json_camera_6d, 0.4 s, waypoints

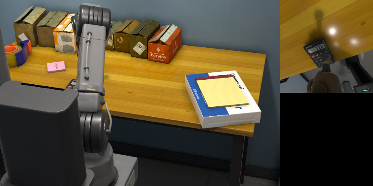R -202 -96 1846, 6 81 58, 89 22 -40, 40. Base. Camera 1001, -3 -84 -54
{"arm": {"position": [-0.202, -0.096, 1.846], "rotation": [0.456, -0.540, 0.707, 0.888, 0.221, -0.404], "gripper": 0.040}, "base": [0.000, 0.000, 0.000]}

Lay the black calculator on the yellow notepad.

{"arm": {"position": [-0.248, -0.081, 1.874], "rotation": [0.477, -0.537, 0.696, 0.877, 0.235, -0.420], "gripper": 0.040}, "base": [0.000, 0.000, 0.000]}
